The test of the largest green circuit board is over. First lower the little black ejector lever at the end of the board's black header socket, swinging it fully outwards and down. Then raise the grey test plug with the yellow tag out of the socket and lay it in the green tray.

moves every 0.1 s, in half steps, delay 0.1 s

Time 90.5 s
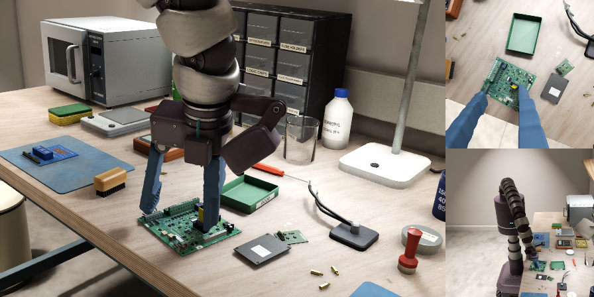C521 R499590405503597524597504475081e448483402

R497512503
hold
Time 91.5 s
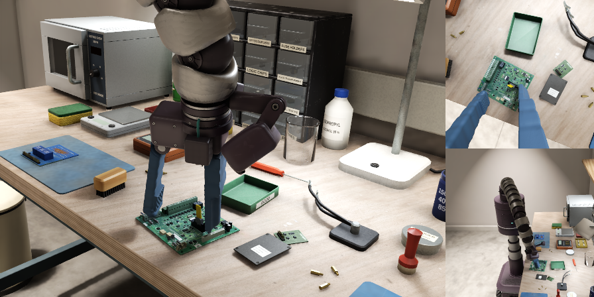C521 R499589405506597522598499478074e448481402

R497484500487486475500
R497484500484484474500
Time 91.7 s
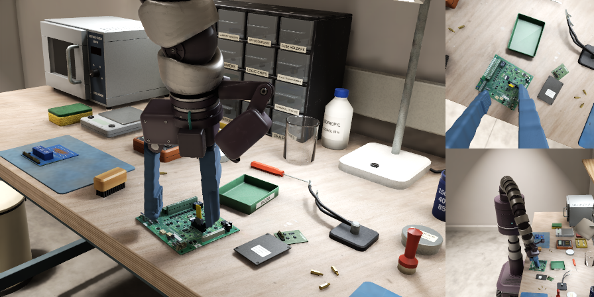C521 R499588405514597518598489484073e446474404

R497486503482484476495
R498490501481488480500
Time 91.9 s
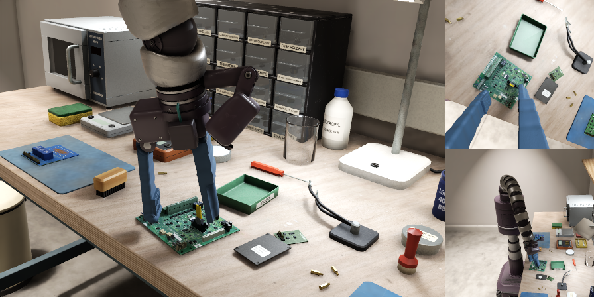C521 R499587406522597513597479491070e443468406

R500486500479488481500
R500490503478488482500
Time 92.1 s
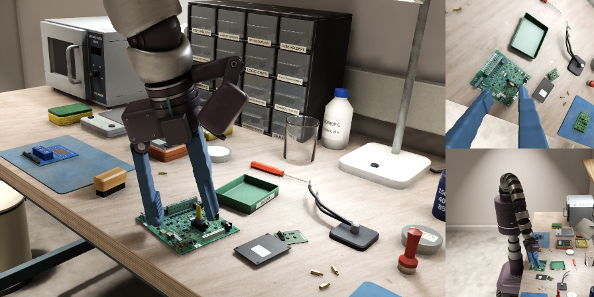C521 R499586405529595507596471498068e442464410

R498490501475490482495
R495492504473490486500
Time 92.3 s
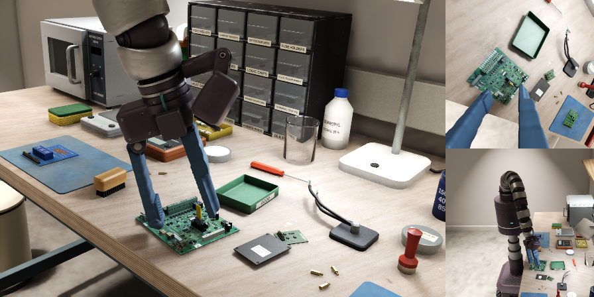C521 R499585405536593500593464505065e440462414

R495494504470492489500
R498494504468492490500
